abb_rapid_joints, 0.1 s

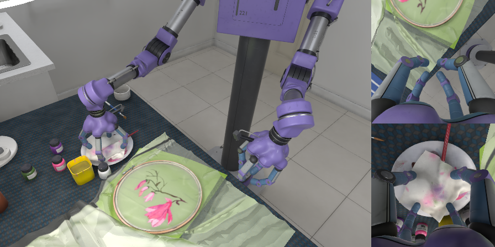R joints 32 23 61 57 -115 7, 637 -498 24, 0 -1 -100, 94 35 0, 118, tips 0 -68 178, 70 0 178, 0 70 179, -68 0 178. L joints 38 -9 72 59 -133 113, 690 100 145, 6 -29 -96, -56 -80 21, 35, tips 0 27 179, 27 0 179, 0 -27 179, -26 0 179. Camera 1280 70 844, -72 -23 -66, -32 95 1
T_ROB_R: MoveAbsJ [31.6,23.3,60.6,57.2,-115.1,6.7], vmax, fine, tool0;
T_ROB_R: g_MoveTo 118.5;
T_ROB_R: Set_thumb [0.0,-68.3,178.5];
T_ROB_R: Set_index [70.0,-0.2,178.4];
T_ROB_R: Set_middle [0.3,69.8,178.6];
T_ROB_R: Set_ring [-68.4,-0.1,178.5];
T_ROB_L: MoveAbsJ [37.6,-8.9,72.2,58.6,-132.9,113.1], vmax, fine, tool0;
T_ROB_L: g_MoveTo 34.6;
T_ROB_L: Set_thumb [0.0,27.3,179.0];
T_ROB_L: Set_index [26.9,-0.4,179.2];
T_ROB_L: Set_middle [-0.1,-27.0,178.9];
T_ROB_L: Set_ring [-26.3,-0.2,178.9];

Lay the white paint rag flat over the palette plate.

T_ROB_R: MoveAbsJ [31.6,23.2,60.5,56.9,-115.2,6.8], vmax, fine, tool0;
T_ROB_R: g_MoveTo 125.0;
T_ROB_R: Set_thumb [0.0,-70.1,179.4];
T_ROB_R: Set_index [74.6,0.3,179.0];
T_ROB_R: Set_middle [0.2,75.0,179.0];
T_ROB_R: Set_ring [-70.2,-0.1,179.5];
T_ROB_L: MoveAbsJ [37.6,-8.9,72.1,58.6,-132.9,113.0], vmax, fine, tool0;
T_ROB_L: g_MoveTo 34.8;
T_ROB_L: Set_thumb [0.0,26.8,178.8];
T_ROB_L: Set_index [27.3,0.0,178.9];
T_ROB_L: Set_middle [-0.1,-26.6,178.9];
T_ROB_L: Set_ring [-26.2,-0.1,178.5];
